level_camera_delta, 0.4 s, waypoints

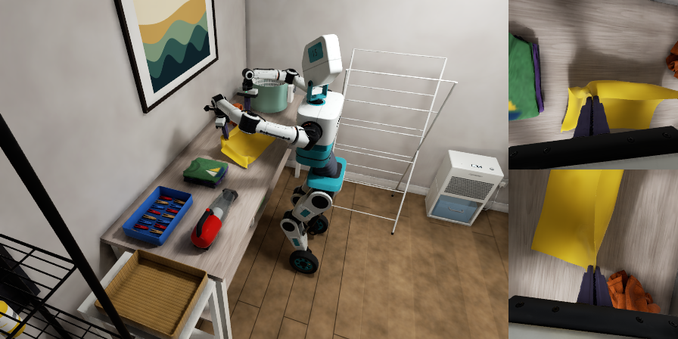R -51 974 1834, -3 99 -11, -93 1 36, 2. L -169 963 1526, 9 97 21, 18 -23 96, 3. Base. Camera 1111, 0 62 78, 100 0 0

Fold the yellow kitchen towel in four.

R486510505501500501498 L486511505499501502498 B500500500
